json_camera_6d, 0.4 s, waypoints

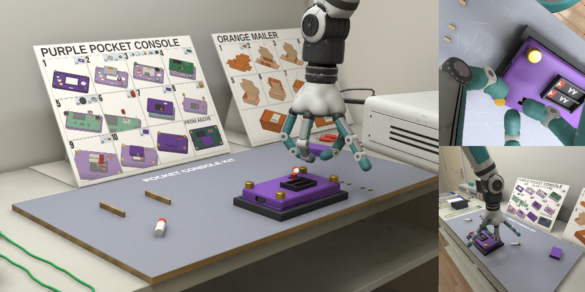R 180 27 1313, -5 98 20, -92 4 -39, 23, tips 0 -20 133, 113 -36 129, 12 16 133, -11 16 132, -112 -36 129. Base. Camera 424, 2 -97 -25
{"arm": {"position": [0.180, 0.027, 1.313], "rotation": [0.387, 0.206, -0.899, -0.921, 0.035, -0.389], "gripper": 0.023, "thumb": [0.000, -0.020, 0.133], "index": [0.113, -0.036, 0.129], "middle": [0.012, 0.016, 0.133], "ring": [-0.011, 0.016, 0.132], "little": [-0.112, -0.036, 0.129]}, "base": [0.000, 0.000, 0.000]}

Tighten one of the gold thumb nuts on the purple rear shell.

{"arm": {"position": [0.171, 0.024, 1.323], "rotation": [0.943, 0.115, -0.312, -0.327, 0.162, -0.931], "gripper": 0.023, "thumb": [0.000, -0.020, 0.132], "index": [0.113, -0.036, 0.129], "middle": [0.012, 0.016, 0.133], "ring": [-0.011, 0.016, 0.132], "little": [-0.113, -0.037, 0.130]}, "base": [0.000, 0.000, 0.000]}
